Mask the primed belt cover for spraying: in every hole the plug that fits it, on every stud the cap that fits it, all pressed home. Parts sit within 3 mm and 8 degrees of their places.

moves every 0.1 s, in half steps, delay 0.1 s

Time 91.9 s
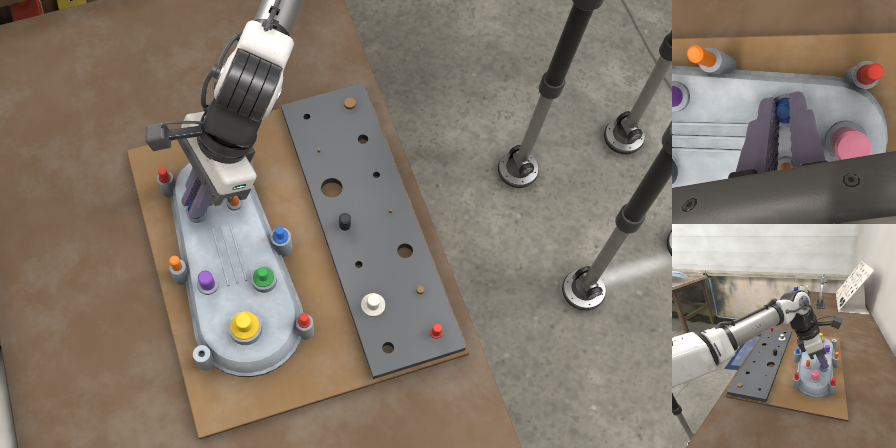C565 R455768382461589478451500587011e510724479

hold
hold
R504492499
R508478497
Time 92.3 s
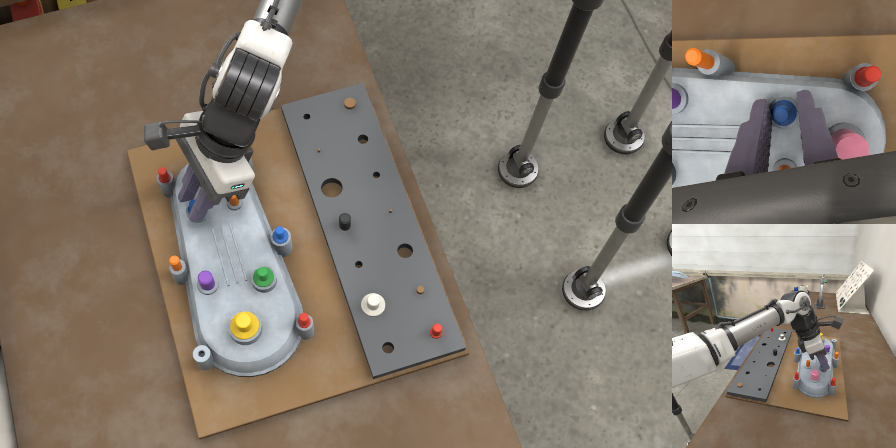C565 R454768382460589478451500587022e510724479

R524468490
R549468477500498500500
R577476466500494500500e500482494
R592486461499488503500e500484494
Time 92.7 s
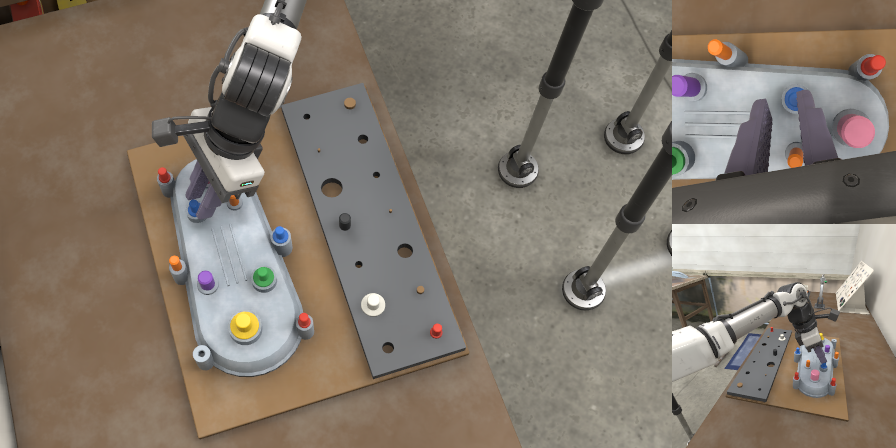C565 R461762379460589478451500587022e510720478

R602494458499482503503
R603496455499478503500
R603500453496474501500
R603502453496472501500
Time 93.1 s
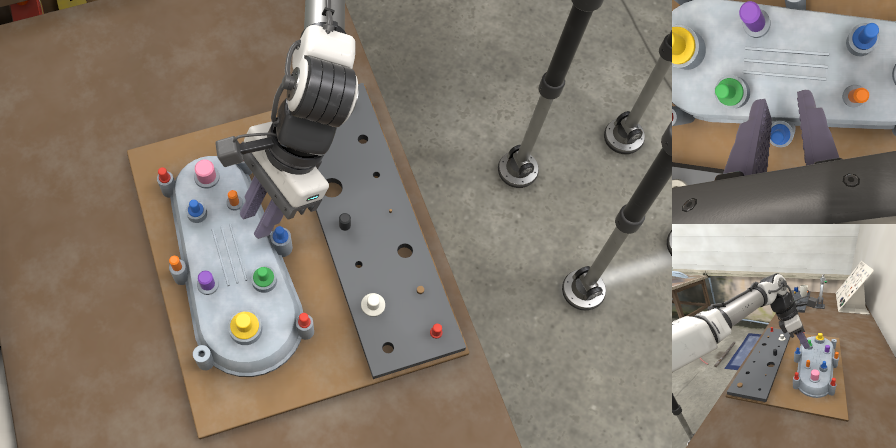C565 R481760370462588472440499580025e509720475

R603504453497470503500
R604504453497470503500e497500472
R605506455497470503500e497498472
R603508455496470501500
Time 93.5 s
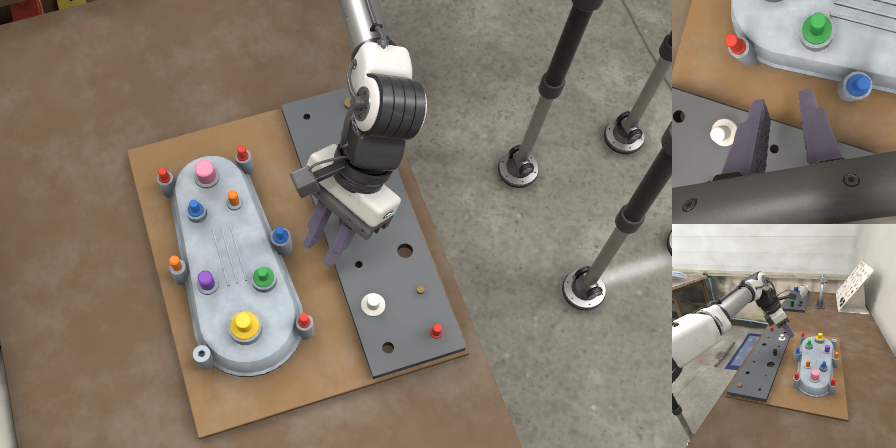C565 R502761360467586462425500566025e509720470

R603510455496474501500
R601514456496478501500
R596516460499482503500
R585518464498486501500
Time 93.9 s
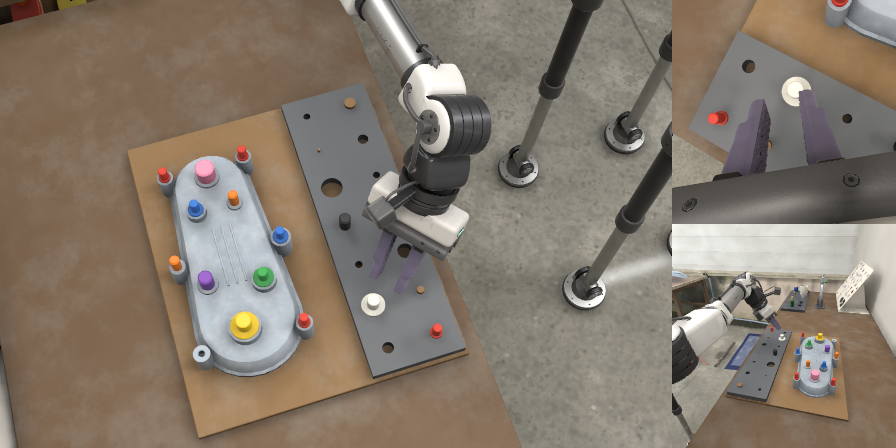C565 R523763351473585455415500552025e508722460

R566518472498492501500
R544518481
R524512490
hold
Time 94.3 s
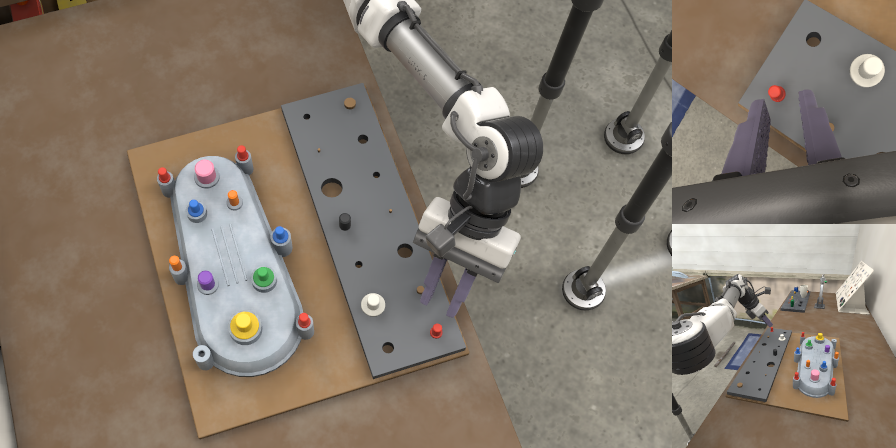C565 R535767346474584453412500548025e509723453

hold
hold
hold
R494510489
R489522480
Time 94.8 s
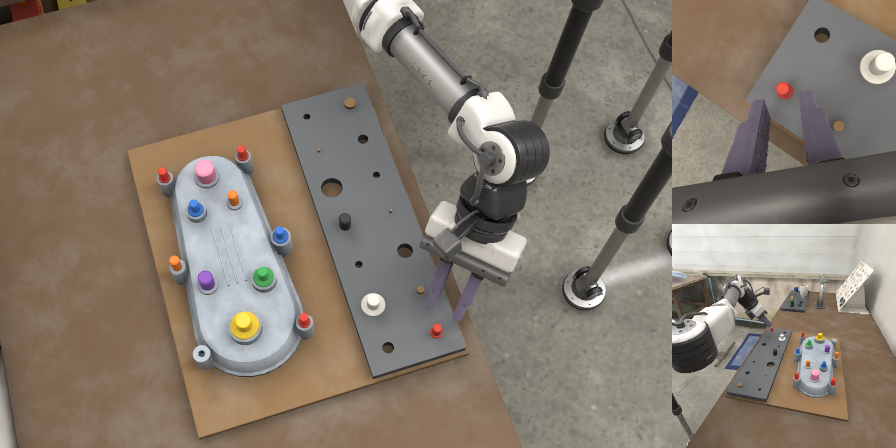C565 R536767345474584453412500548025e509724452

R488534477
R490536482
R494530487
R496520493
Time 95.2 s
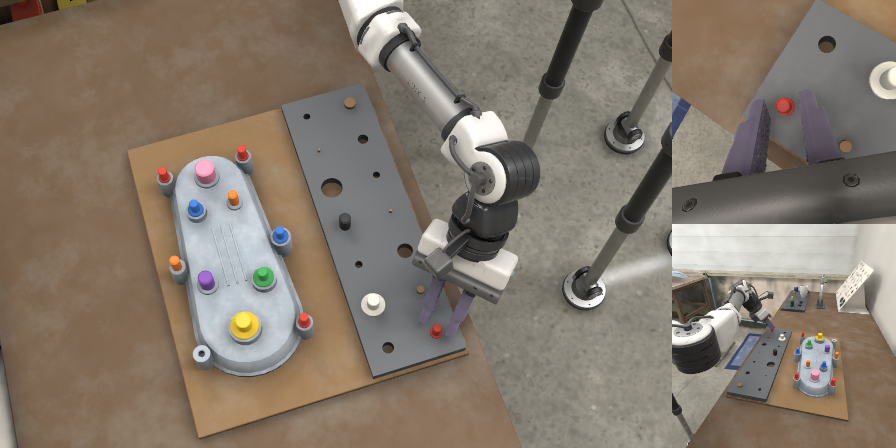C565 R534774341474584453412500547025e509727450

hold
hold
hold
R500500500500500500475
hold
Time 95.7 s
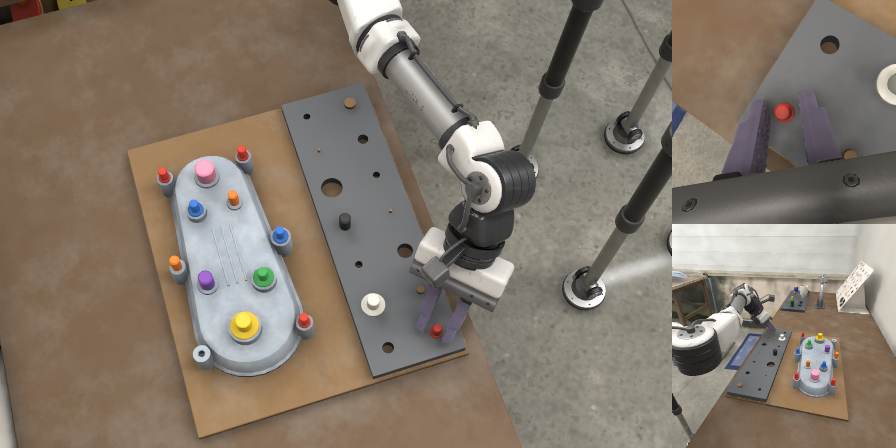C565 R533775341474584453412500547025e509728450

hold
hold
hold
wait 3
R498486501
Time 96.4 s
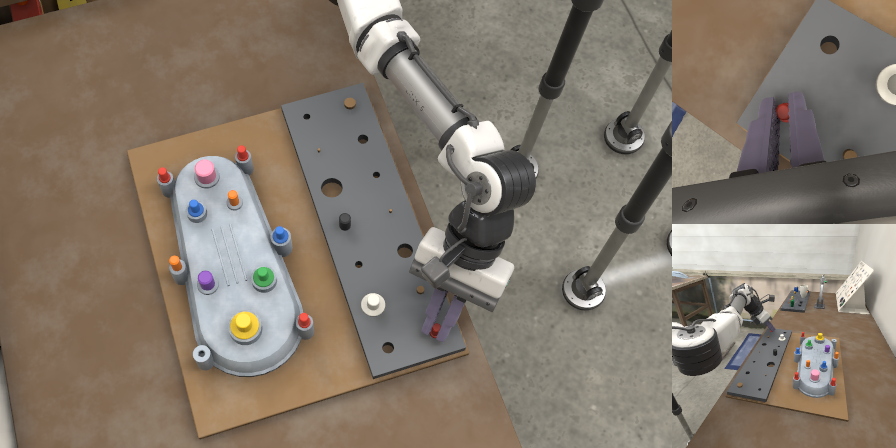C565 R533775341474584453412500547010e509728450

R496468501e498478501
R487444500
R470428497500502500500
R444428495500506500500
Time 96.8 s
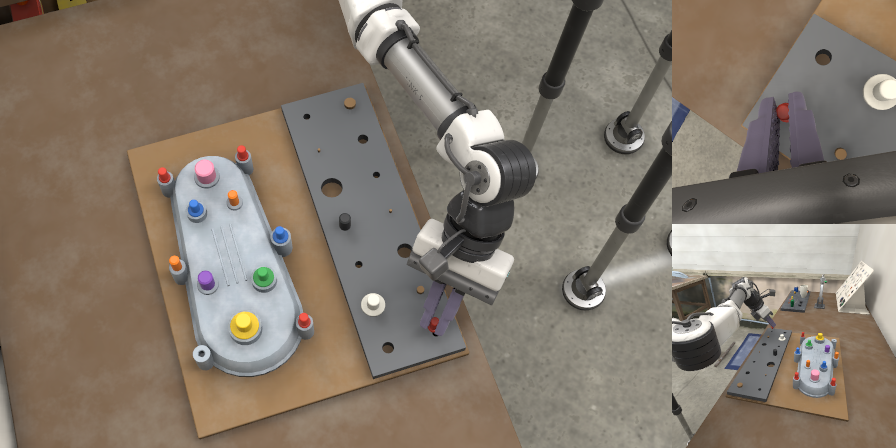C565 R530765341474584453412500548010e509722450

R418434495500510500500
R401448495500514500500e499474517
R391460494500518500500e501480508
R386474493500520500500e501490502
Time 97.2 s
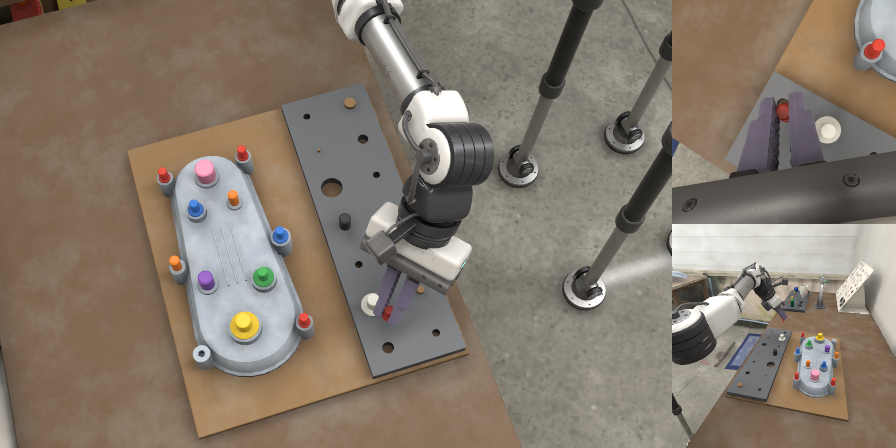C565 R511754340470585456417500556010e509717453

R384486492498520501500e501492497
R382496493498520501500
R382504495498520501500
R384514494500518500500
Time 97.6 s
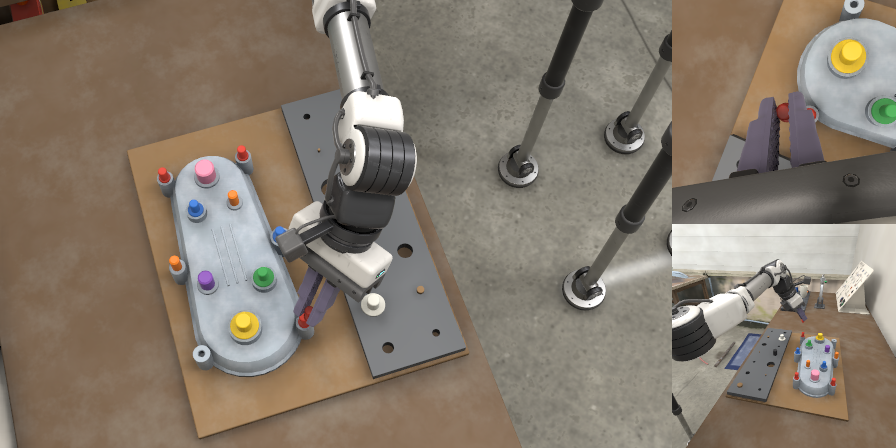C565 R488753339465585460426501567010e509717451

R390522492501516502500
R403530492501512502500
R420538495499508503500e502514480
R446538497e501512489
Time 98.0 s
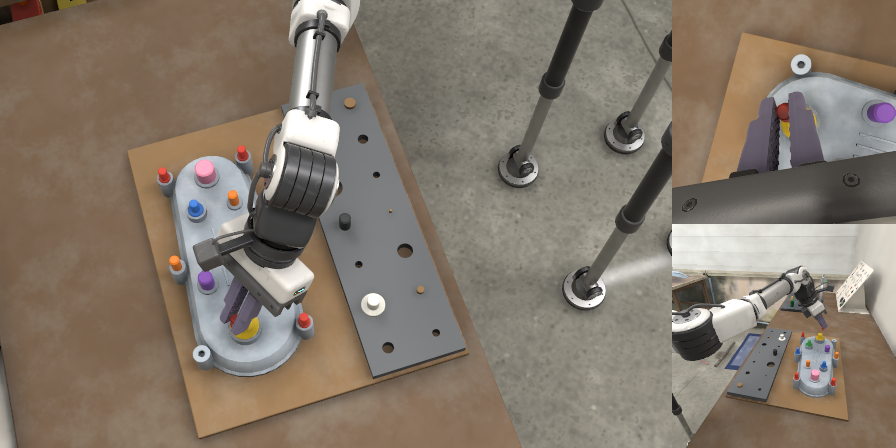C565 R468759338461585464432500573010e510720447

R470528497e500514494
R489514497500500500500
R497508499
hold
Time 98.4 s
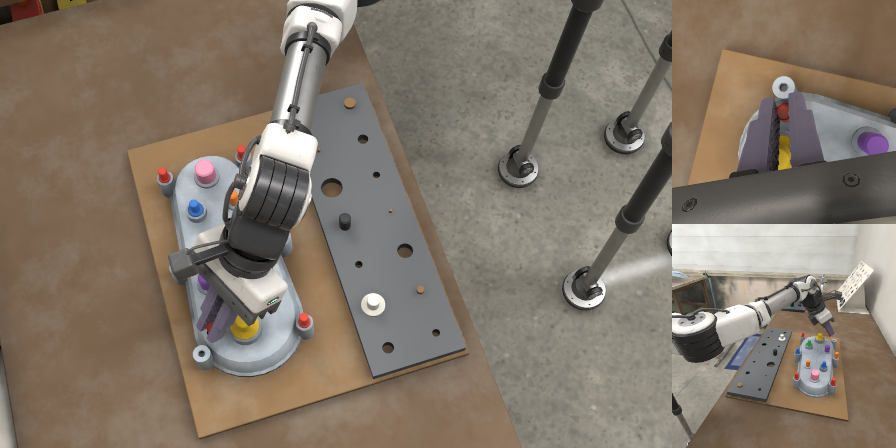C565 R463763338461584464432500573010e510722446

hold
R491502490
R481506481
R478512478
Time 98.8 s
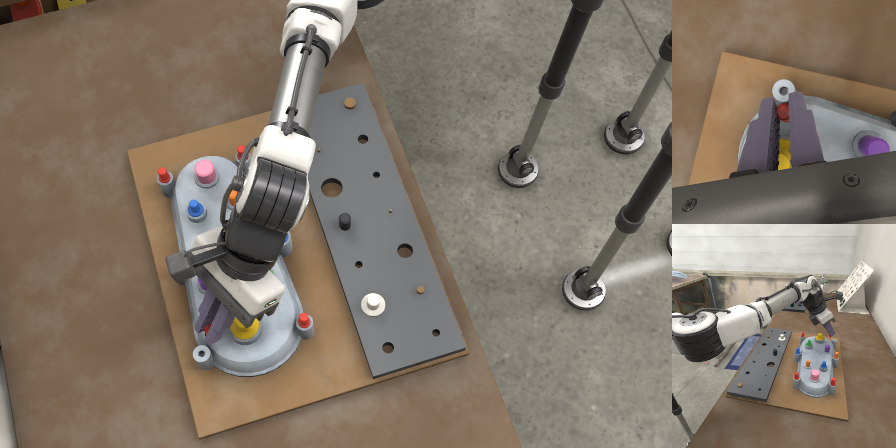C565 R462764336461585464432500573010e510723443

R479516482498502501500
R485516488
R494514494
R499516498
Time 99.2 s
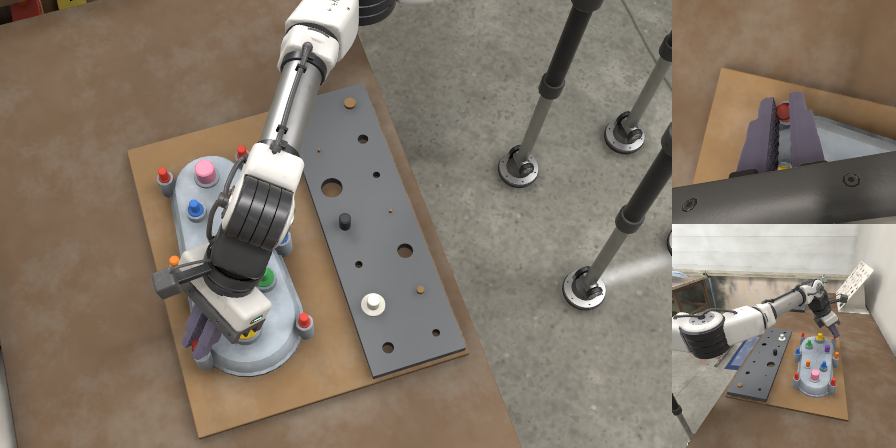C565 R459767333460584464433500574010e511724440

R500518500
R500524500502500499500
R500532500503500497500
R497544499505500496500
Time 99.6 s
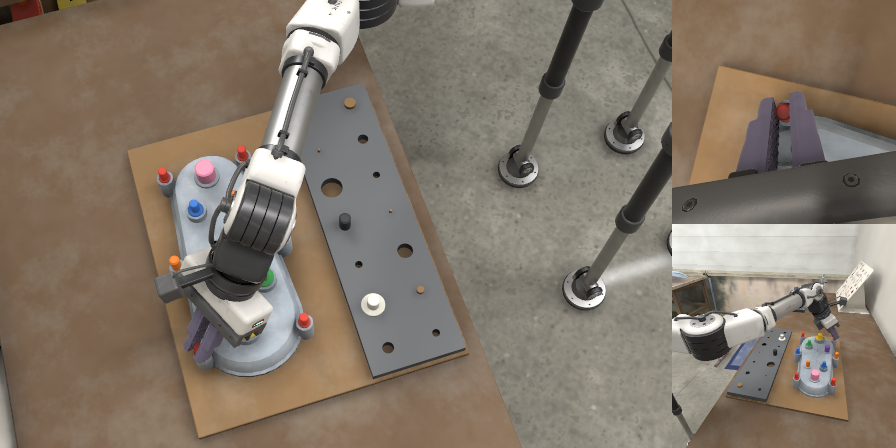C565 R459770333461585464432500574011e511726440

R496544499504500494500
R496546499
R496542501
R496522501502500499500e499498503
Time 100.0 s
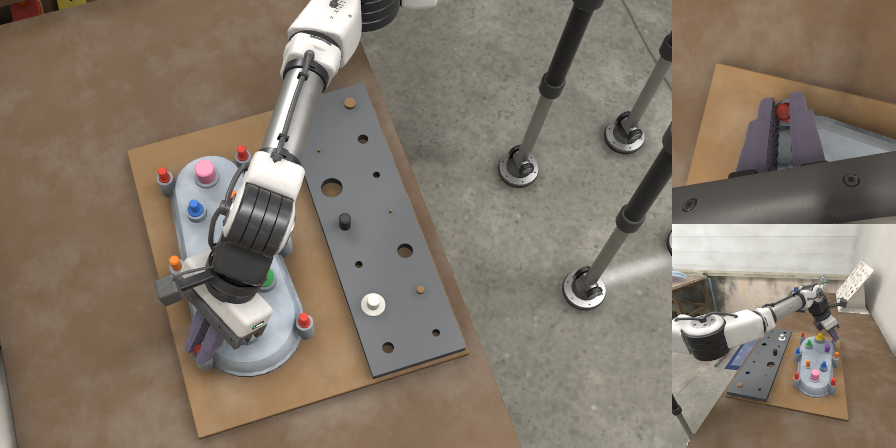C565 R459770333461585463432500574011e511727439

R496504501500500500500
R498498501
hold
hold
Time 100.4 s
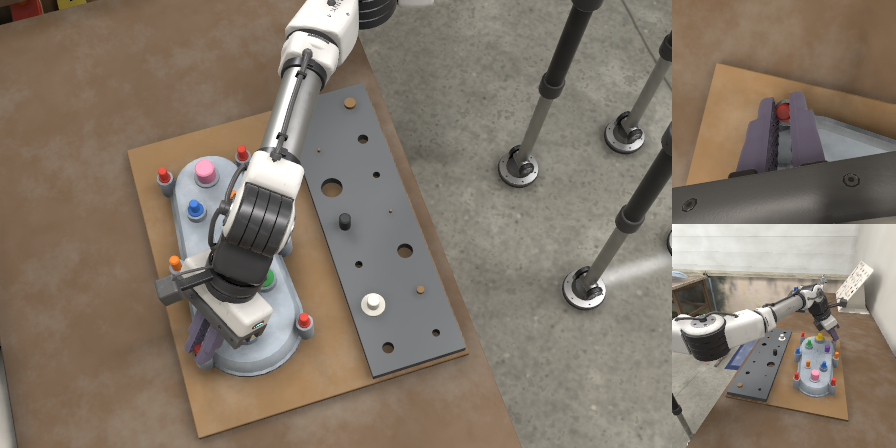C565 R459770333461585464432500573011e511726440

R498498501501500502511
hold
hold
hold
hold
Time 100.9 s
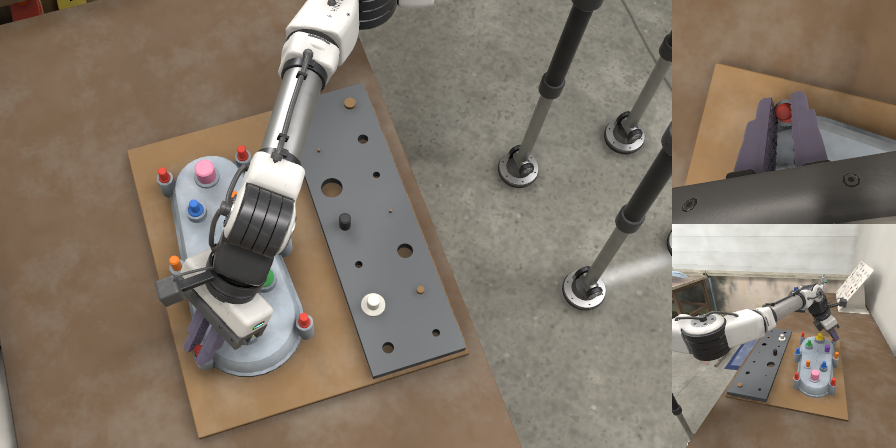C565 R459770333461584464432500573022e511726440

hold
R500498500
R502484499
R506468498
R518446498
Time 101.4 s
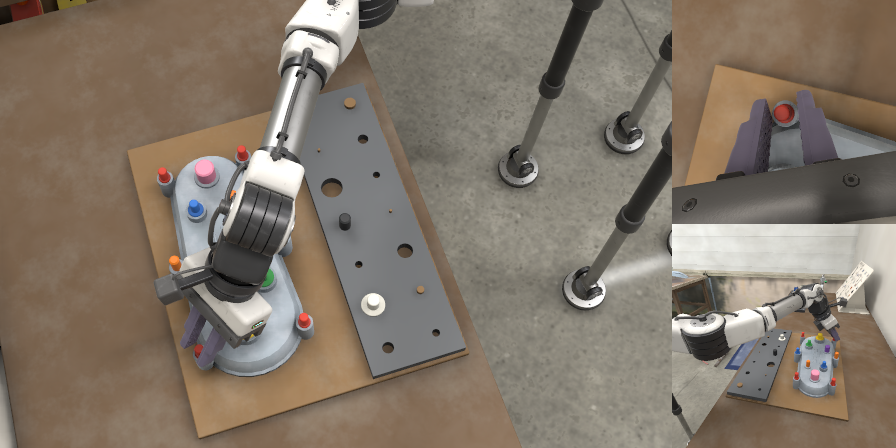C565 R459768333460584464432500573022e511724440

R535432497500500500515
R555428494
R575436492500500500537e502462506
R591450489e503462503
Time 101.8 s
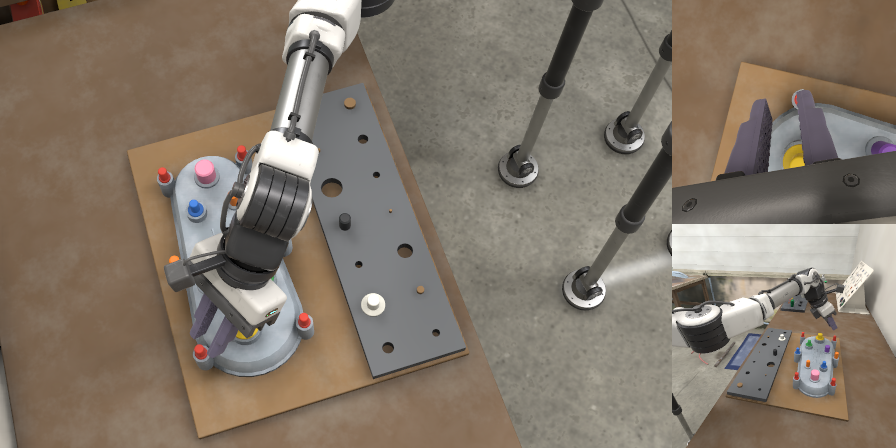C565 R467755332460584464432500574023e511717440

R597462489499500498540
R603472487
R602480490
R596486490
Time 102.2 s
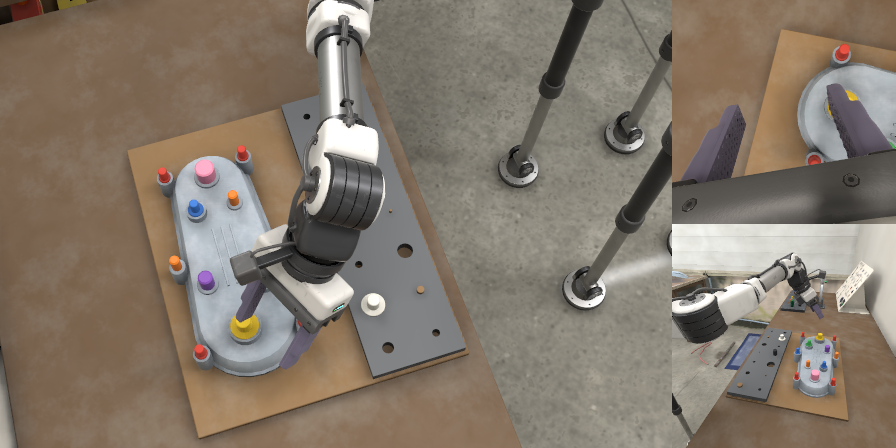C565 R487747330460584463432501574070e512713440

R581492490e507484483
R559496493
R539498496
R520500498
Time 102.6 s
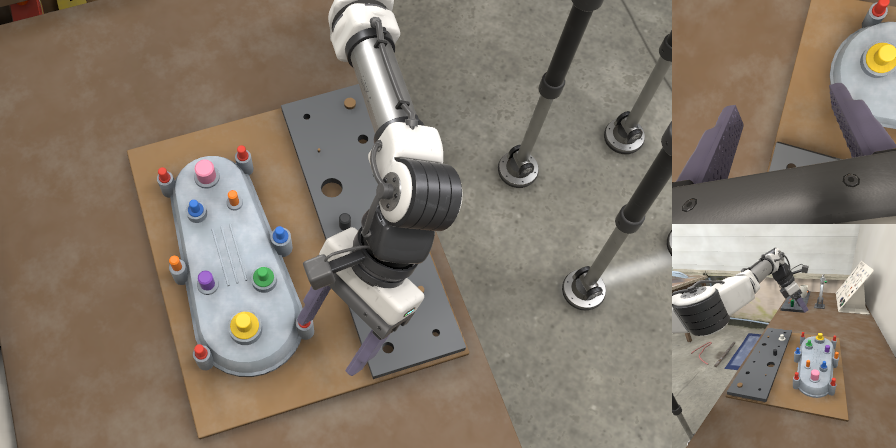C565 R502745328460584463432500574070e513710437

hold
hold
hold
hold
